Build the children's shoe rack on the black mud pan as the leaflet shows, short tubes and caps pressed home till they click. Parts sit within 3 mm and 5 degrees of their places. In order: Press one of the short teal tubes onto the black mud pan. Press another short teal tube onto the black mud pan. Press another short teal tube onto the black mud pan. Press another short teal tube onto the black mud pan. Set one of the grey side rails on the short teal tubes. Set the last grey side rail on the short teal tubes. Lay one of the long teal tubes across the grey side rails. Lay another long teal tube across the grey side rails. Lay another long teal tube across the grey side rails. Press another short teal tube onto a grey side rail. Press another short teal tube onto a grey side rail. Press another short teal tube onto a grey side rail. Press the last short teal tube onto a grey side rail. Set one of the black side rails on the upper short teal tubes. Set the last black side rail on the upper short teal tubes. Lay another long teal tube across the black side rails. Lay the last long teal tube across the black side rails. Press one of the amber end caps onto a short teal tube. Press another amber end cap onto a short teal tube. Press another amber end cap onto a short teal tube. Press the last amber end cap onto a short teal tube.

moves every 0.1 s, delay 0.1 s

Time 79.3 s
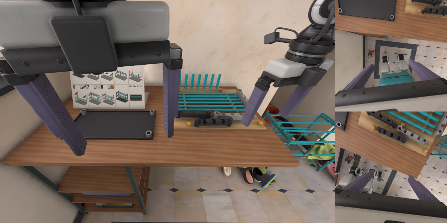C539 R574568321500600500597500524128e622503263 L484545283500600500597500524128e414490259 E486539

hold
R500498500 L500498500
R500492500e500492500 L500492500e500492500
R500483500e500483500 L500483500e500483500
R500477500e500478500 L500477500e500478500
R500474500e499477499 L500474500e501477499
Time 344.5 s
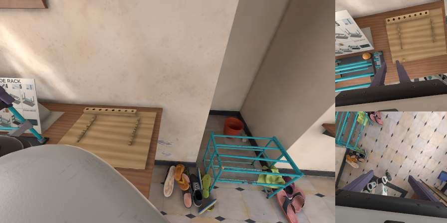C540 R617581202500600500525500403128e595519130 L359571344503599512599498490034e374527267 E540540

L534537480488492500500
L530541482489493500500
L526544486491494499500
L522546488492494499500
L517548490493495499500
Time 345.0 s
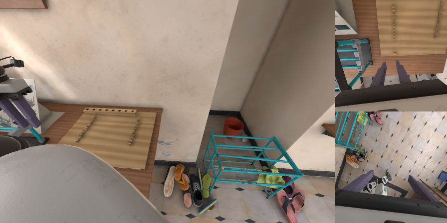C540 R617581202500600500525500403128e595519130 L376592334501600492600499504034e374529264 E540540

L513550492494496500500
L509549494495497500500e499512510
L507547496496497500500
L504542498497497500500
L503536498498498500500
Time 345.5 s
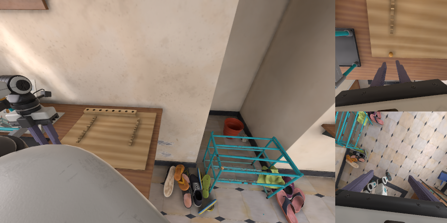C540 R617582202500600500525500403128e595519130 L381620330502598481599500511034e374535269 E540540

L501528499499499500500
L500520499
L500511500500500500500
hold
hold
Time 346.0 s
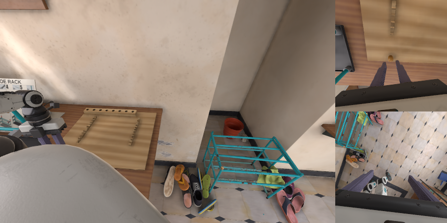C540 R617581202500600500525500403128e595519130 L382632330503598479599500513034e374537274 E540540

hold
L500509501
L500517502
L500518501
L499515500e500508504
L500512500e500508502
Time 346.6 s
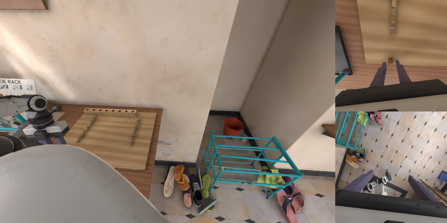C540 R617582202500600500525500403128e595519130 L382637330503598479599500513034e375538277 E540540

L500509500e501502504
L500505500e500500502
L500502500
hold
L499500500500500500465
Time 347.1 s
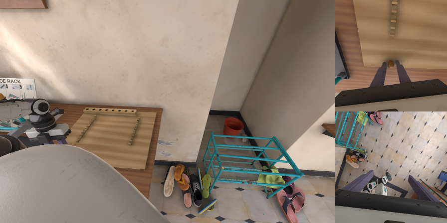C540 R617581202500600500525500403128e595519130 L382641330503598479599500513034e375539278 E540540

hold
hold
hold
hold
hold
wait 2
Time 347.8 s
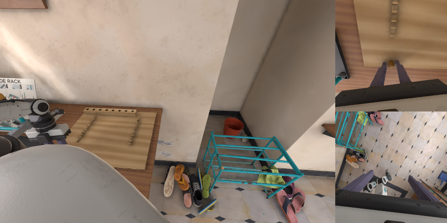C540 R617581202500600500525500403128e595519130 L382641330503598479599500513026e375539278 E540540

L500498500
L500488500
L500476500500501500500
L499465499500502500500
L498457499500502500500
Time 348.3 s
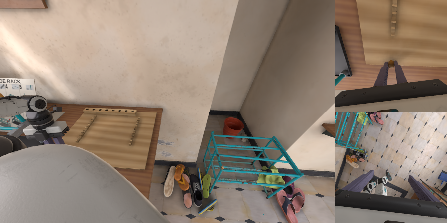C540 R617581202500600500525500403128e595519130 L382635330502598480599500512022e374538276 E540540

L496451498499503500500e499490488
L493448498499504500500e499492487
L490447497499505499500
L486448496499505499500
L482449495499505500500
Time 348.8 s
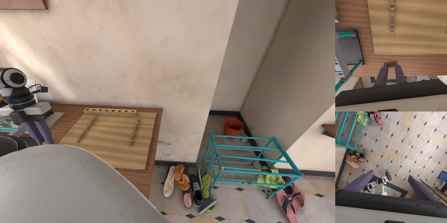C540 R617581202500600500525500403128e595519130 L378609329501598480600500505022e374533269 E540540

L479450494499506500500e504476494
L473453492500507500500e506469495
L468456491500508500500e507471495
L463461490500508500500e506477497
L459467489500508501500e507476500
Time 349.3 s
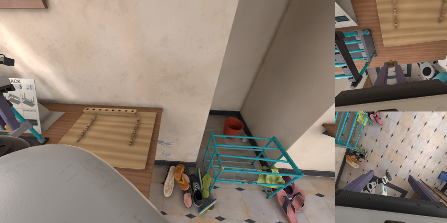C540 R617581202500600500525500403128e595519130 L365582326499598480600499493022e376519265 E540540

L455474489500509501500e506482502
L454479488500509501500
L458486489500508501500
L464492490500507501500
L471497493499505501500
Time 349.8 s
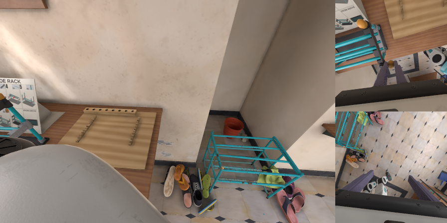C540 R617581202500600500525500403128e595519130 L342568320496598480597499477022e378512267 E540540

L479501495499504501500
L489503497
hold
hold
hold
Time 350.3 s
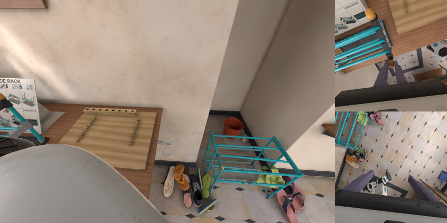C540 R617581202500600500525500403128e595519130 L333568317494598480596500471022e378513269 E540540

L500505501
L499511501
L499513500
L500513500
L500512500
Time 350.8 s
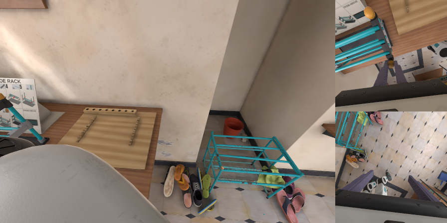C540 R617581202500600500525500403128e595519130 L332571317494598480596500472022e378515269 E540540

L500511500
L500510500500500500500
hold
hold
hold
